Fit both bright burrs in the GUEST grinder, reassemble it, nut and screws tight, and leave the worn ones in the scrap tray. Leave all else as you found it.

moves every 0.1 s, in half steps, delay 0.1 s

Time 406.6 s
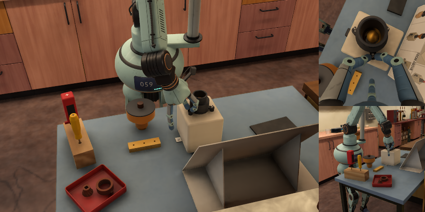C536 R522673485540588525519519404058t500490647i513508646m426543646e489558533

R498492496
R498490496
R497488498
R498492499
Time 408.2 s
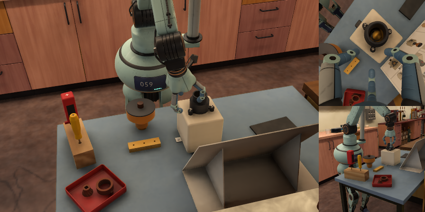C536 R521660483518595525547514413068t500458647i536521647m464521646e493553539

R511484505493472507500
R511486508491472506500
R511490508489472505500
R511492508489472505500
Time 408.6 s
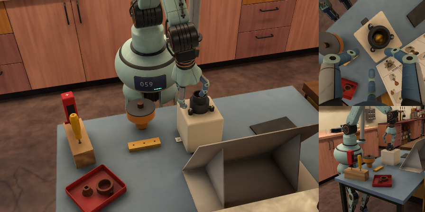C536 R523657484508597521564511424068t500458647i536521647m464521646e495550543

R512492511490472503500
R515492513490472503500
R517494514489472502500
R517494517489472502500
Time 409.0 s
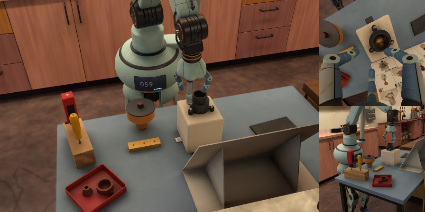C536 R526655486502599514579507439068t500458647i536521647m464521646e497547548

R517496517489472502500
R519496518490472500500
R519498521490472500500
R519496521490474497500
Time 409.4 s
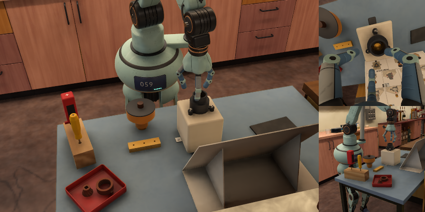C536 R529654490499600506590503457068t500458647i536521647m464521646e497544554

R517498517491478499500
R511498513494484498500
R505500506
R502500501500498500500
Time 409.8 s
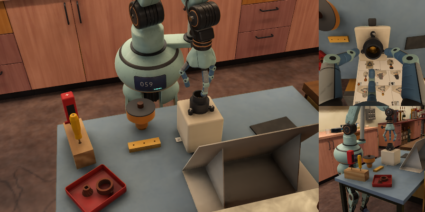C536 R533654494500600500596500471068t500458647i536521647m464521646e496543557

hold
hold
hold
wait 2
R500512503500502500500
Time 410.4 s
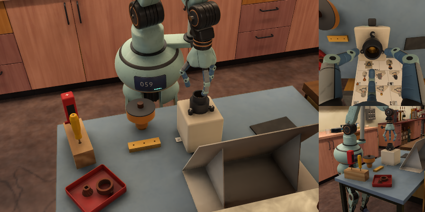C536 R533654494500600500596500471068t500458647i536521647m464521646e497543557

R502524504
R503536502500502500500
R502542501500504500500
R502536501
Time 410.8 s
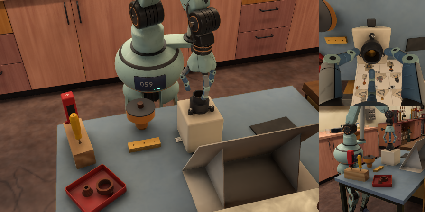C536 R533661494500600500595500469068t500458647i536521647m464521646e498545554

R499524502
R499510502
R500504500
hold
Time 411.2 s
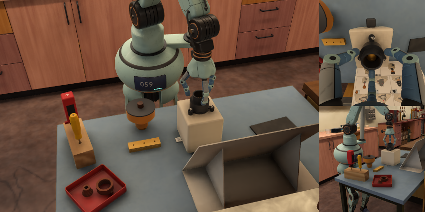C536 R533664494500600500595500468068t500458647i536521647m464521646e499546552

hold
Rt500505500i496498500m504498500
hold
Rt500505500i496498500m504498500
Rt500505500i496498500m504498500
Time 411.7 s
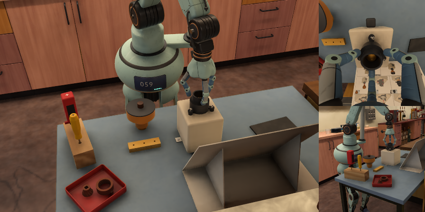C536 R533664494500600500595500469060t500463647i533519647m467519646e499546552

Rt500505500i496497500m504498500
Rt500505500i496497500m504498500
Rt500505500i496497500m504498500
Rt500503500i496498500m504498500
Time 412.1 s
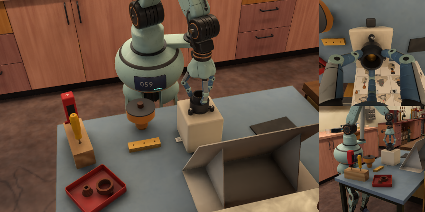C536 R533664494500600500595500469050t500468647i529516647m471517647e499546552

Rt500500499i495498500m499500500
Rt500502500i499500500m501499500
Rt500509497i491495497m509494497
Rt500516495i484491493m518489493
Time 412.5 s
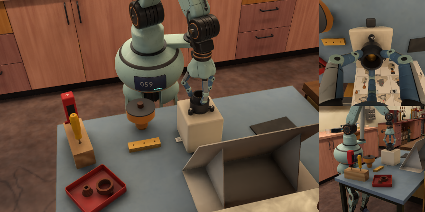C536 R533664494500600500595500469048t500469647i527515647m471517647e499546552

Rt500520492i478487489m524486489
Rm523487490
Rt500518493i479488490
R500498500
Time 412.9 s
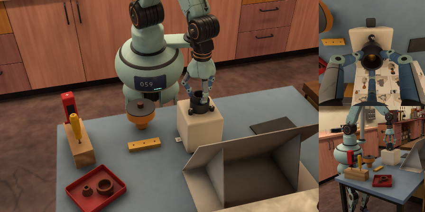C536 R533664494500600500595500468045t500470646i526515646m472517646e499546552

Rm522486490
hold
hold
hold
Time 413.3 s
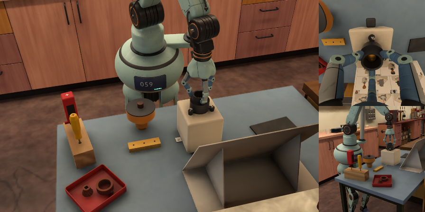C536 R533664494500600500595500469045t500470646i526515646m472517646e499546552

hold
hold
hold
hold
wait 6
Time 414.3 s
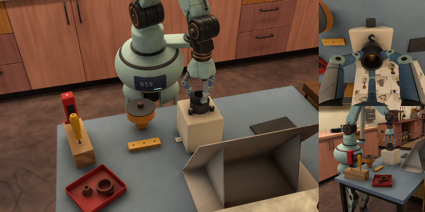C536 R533664494500600500595500469045t500470646i526515646m472517646e499546552

hold
hold
hold
hold
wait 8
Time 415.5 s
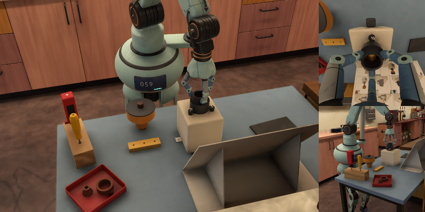C536 R533664494500600500595500469045t500470646i526515646m472517646e499546552

hold
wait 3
R500498500
R500496500
hold
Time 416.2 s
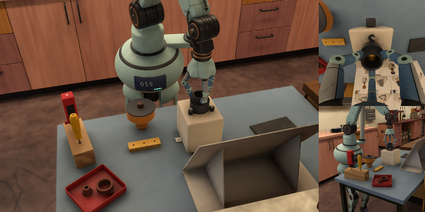C536 R533664494500600500595500469045t500470646i526515646m472517646e499546552

R500496500500498500500
R498496499
R498496499500498500500
R500496500500498500500
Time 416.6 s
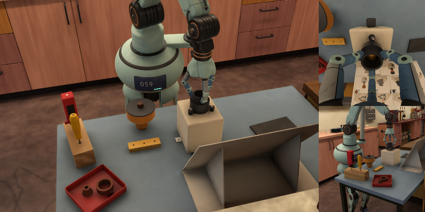C536 R533664494500600500595500470045t500470646i526515646m472517646e499545552

R500496500500498500500
R500498500500498500500
R498498499500498500500
hold
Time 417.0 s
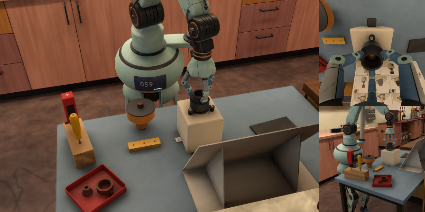C536 R533663494500600500596500471045t500470646i526515646m472517646e499545553

hold
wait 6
R502500501
hold
R500500500
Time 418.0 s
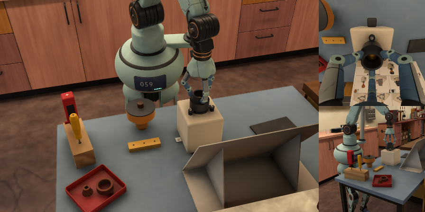C536 R533664494500600500596500471045t500470646i526515646m472517646e499545552

R500502500
R500502500
R500502500
hold
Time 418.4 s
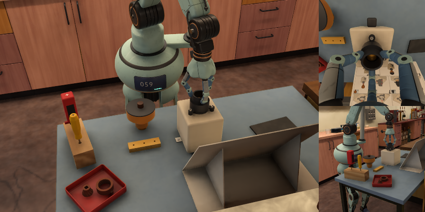C536 R533664494500600500596500471045t500470646i526515646m472517646e499546552

R500500500
R500500500
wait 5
Rt500509497i489494496m511492496
Rt500499500i499500500m501500500
Rt500498500i502501500m498501500
Rt500496500i503502500m497502500
Rt500493500i506504500m494503500
Rt500493500i506504500m494503500
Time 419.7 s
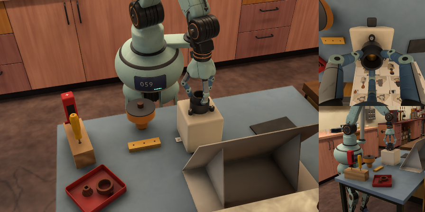C536 R533664494500600500596500471052t500467646i529517646m469518646e499546552

Ri505502500m497501500
Rt500498500i502501500
Rm501499500
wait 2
R500480500t500495500i504503500m496502500
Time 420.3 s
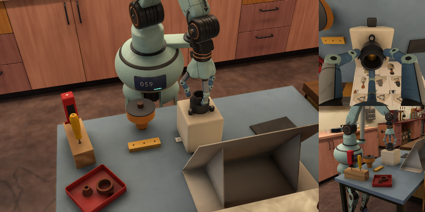C536 R533664494500600500596500471062t500461646i534519646m466520646e499546552

R496458499
R477446501500494500500i504502500
R453446501500488500500
R425460498500486500500
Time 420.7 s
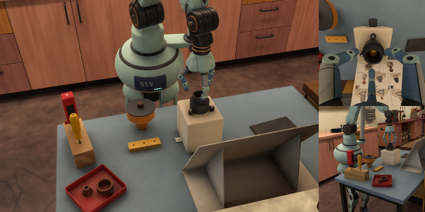C536 R530655494500600500597500474071t500456646i537522646m463521646e495542558

R401474498500482500500
R391484498502482501500
R389488497500482503500
R391492498500482503500
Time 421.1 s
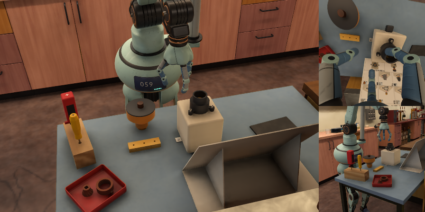C536 R508650493501600500599499487071t500456646i538522646m462522646e488539564

R391492498500482500500
R391490498500482500500
R389490497500482503500
R389490497500482503500
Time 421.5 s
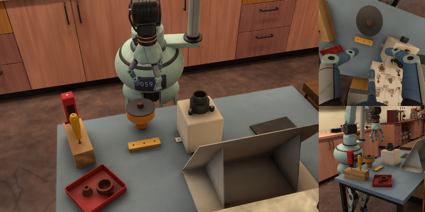C536 R484648492501600500600499501071t500456646i538522646m462522646e484538566

R389490497500482503500
R389490497500480503500
R389492497500482503500
R389492497499482502500
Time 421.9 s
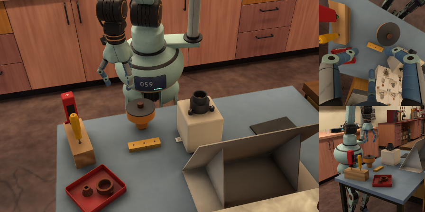C536 R459645491501600500599499515071t500456646i538522646m462522646e479540563

R389490497499482502500
R389490497500482503500
R392492496500482503500
R393502495500482503500
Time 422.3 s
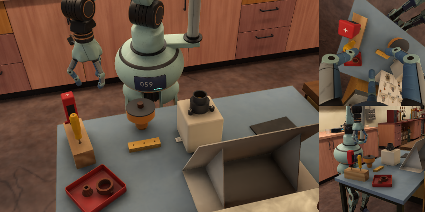C536 R435643490501600500596499529071t500456646i538522646m462522646e471542558

R404512497502484501500
R435526498500488500500
R467534498499492502500
R490524500
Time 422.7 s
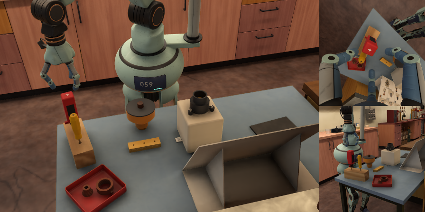C536 R417647489501600500592499539071t500456646i538522646m462522646e463547552

hold
hold
hold
hold
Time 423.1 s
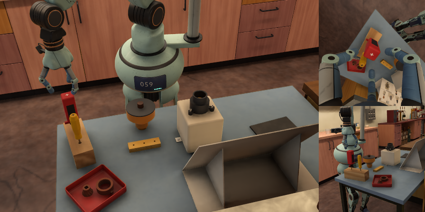C536 R417649489500600500592500540071t500456646i538522646m462522646e463547552

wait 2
R501518498
R503540500
R503560500
R500570500
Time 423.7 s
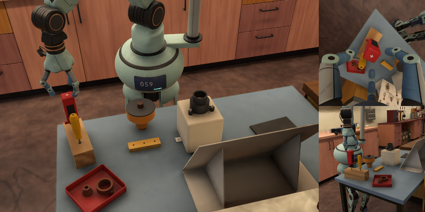C536 R417655489500600500592500540071t500456646i538522646m462522646e462549549

R500578500
R500576500
R500564500
R500546500
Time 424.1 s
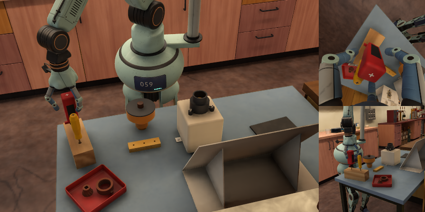C536 R417671489500600500592500540071t500456646i538522646m462522646e457554543

R502526501
R502508501
hold
hold
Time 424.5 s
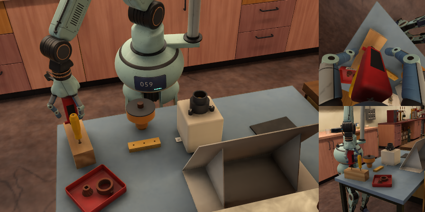C536 R417676489500600500592500540071t500456646i538522646m462522646e457555541

Rt500505500i496498500m504498500
hold
Rt500505500i496498500m504498500
Rt500505500i496498500m504498500
Rt500505500i496498500m504498500
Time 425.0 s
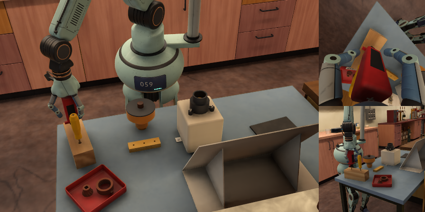C536 R417676489500600500592500540063t500461646i534520646m466520646e457555541

Rt500505500i496498500m504498500
Rt500505500i496498500m504498500
Rt500505500i496498500m504498500
Rt500505500i496498500m504498500
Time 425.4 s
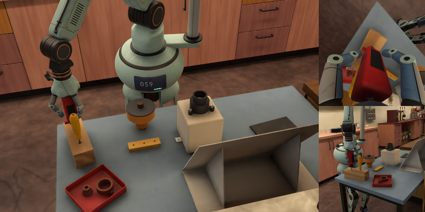C536 R417676489500600500592500540052t500467646i530517646m470517646e457555541

Rt500505500i496498500m504498500
Rt500505500i496497500m504498500
Rt500505498i494496498m506496498
Rt500516494i479488491m521488491
Rt500526487i467481481m533481481
Rt500528485i464480477m536480477
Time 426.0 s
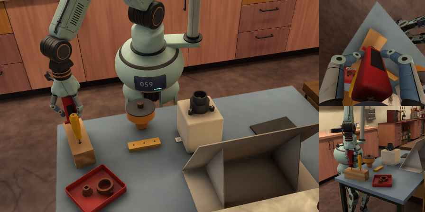C536 R417676489500600500592500540043t500473646i526515646m474515646e456555541

Ri465481478
Rt500526486
hold
Rt500525487
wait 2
R500496500
hold
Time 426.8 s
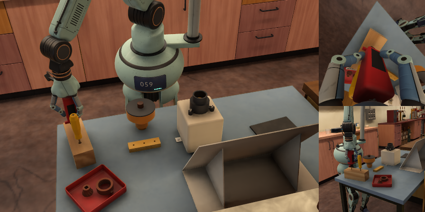C536 R417676489500600500592500540041t500474645i526515646m474515646e456555541

hold
hold
R500480500
R500456500
R500430500
